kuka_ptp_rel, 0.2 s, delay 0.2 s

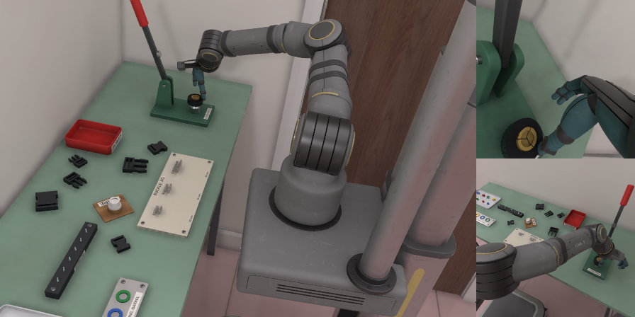R joints 97 69 63 86 -104 49 73, 355 -486 59, -1 0 -100, 28 -96 -1, 66, tips 3 -6 102, 18 72 106, 4 73 106. Torso joints 536. Base. Camera 198 792 827, 1 -79 -61, -99 -10 12

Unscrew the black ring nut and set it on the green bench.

PTP_REL {A1 2.70, A2 -2.38, A3 0.11, A4 6.32, A5 -1.43, A6 -0.08, A7 4.03}
GRIP(46.7)
SET_thumb({thumb_x 1.8, thumb_y 2.5, thumb_z -0.3})
SET_base({forward 0.4, left -0.2, turn_left 0.06})
